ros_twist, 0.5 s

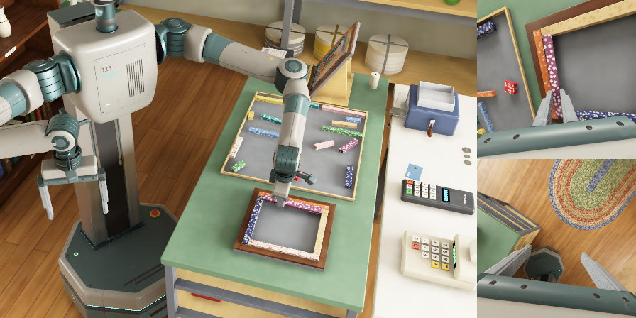R 491 -362 271, -1 0 -100, -47 -88 0, 128. L 630 271 46, -21 23 -95, 54 -78 -31, 18. Base. Camera 1532 -737 1341, -57 51 -64, 64 77 4

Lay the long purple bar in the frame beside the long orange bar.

right_twist: {linear: {x: 0.000, y: 0.000, z: 0.000}, angular: {x: 0.00, y: 0.00, z: 0.00}}
right_gripper: {position: 0.128}
left_twist: {linear: {x: -0.002, y: -0.001, z: -0.016}, angular: {x: 0.03, y: -0.04, z: 0.00}}
left_gripper: {position: 0.000}
cmd_vel: {linear: {x: 0.000, y: 0.000}, angular: {z: 0.000}}
